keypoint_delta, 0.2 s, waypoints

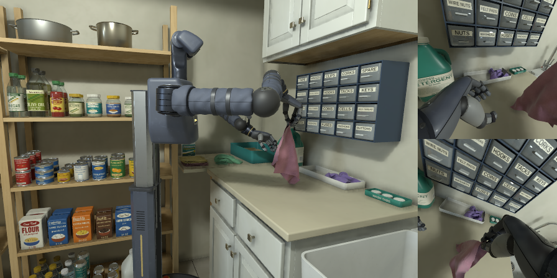R 370 69 1083, 1 99 14, 100 -1 3, 0, tips 15 41 125, 21 51 126, 4 47 126, -13 47 122, -27 49 109. L 336 223 1280, 24 73 -64, -97 12 -23, 37, tips 15 -21 125, 21 -73 126, 4 -73 126, -12 -73 122, -28 -75 109. Base. Camera 1286, 0 13 99, 100 -1 0

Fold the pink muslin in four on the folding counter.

R496499500507500503507500499t501516494i499488496m501496498l500500500 L495499495511497497501499500t500500500i500500500m500500500r500500500l500500500 B500500500
